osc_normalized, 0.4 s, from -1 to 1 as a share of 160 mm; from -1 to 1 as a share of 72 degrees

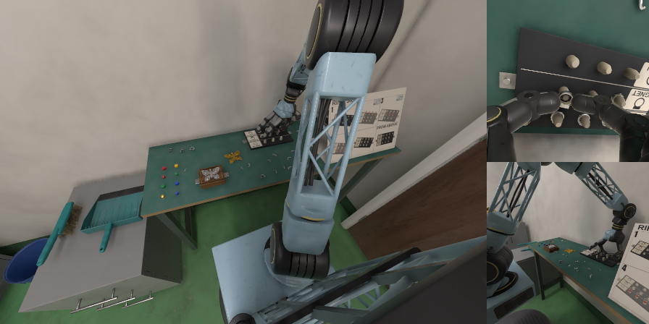R 621 -258 37, -3 19 -98, -11 98 19, 12, tips 0 -21 158, 30 115 164, 0 14 161, -30 115 164. Camera 12 176 625, 60 -22 -77, -35 -94 0

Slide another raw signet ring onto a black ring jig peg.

[0.001, -0.002, -0.089, 0.000, 0.000, 0.000, 0.88, 0.000, 0.000, 0.000, 0.000, 0.016, -0.008, 0.000, 0.000, 0.000, 0.000, 0.019, -0.011]
